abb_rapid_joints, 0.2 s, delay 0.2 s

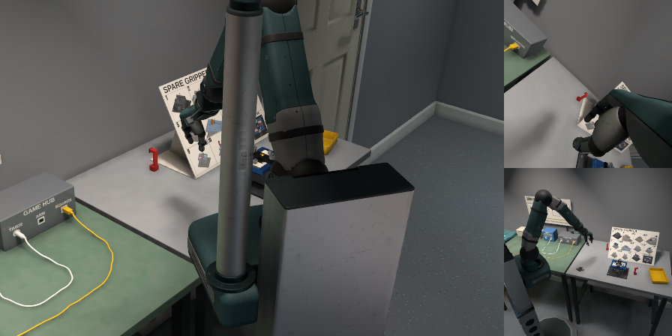R joints -5 23 121 -3 -16, 578 55 220, 6 -16 -98, 95 32 1, 20, tips 15 22 125, 15 72 126, 6 43 74. Torso joints 762. Base. Camera -911 489 1017, 81 -33 -49, -34 -94 6
MoveAbsJ [-5.5,23.0,121.3,-2.7,-16.2], vmax, fine, tool0;
g_MoveTo 20.0;
Set_thumb [14.6,22.5,124.5];
Set_index [15.2,71.6,125.5];
Set_middle [6.1,43.3,74.1];
Set_torso [762.2];
Set_base [0.0,0.0,0.0];

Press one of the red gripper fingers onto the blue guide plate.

MoveAbsJ [-5.5,22.3,121.3,-2.0,-16.2], vmax, fine, tool0;
g_MoveTo 19.8;
Set_thumb [14.7,22.5,124.6];
Set_index [15.1,71.7,125.5];
Set_middle [5.7,43.7,73.8];
Set_torso [719.5];
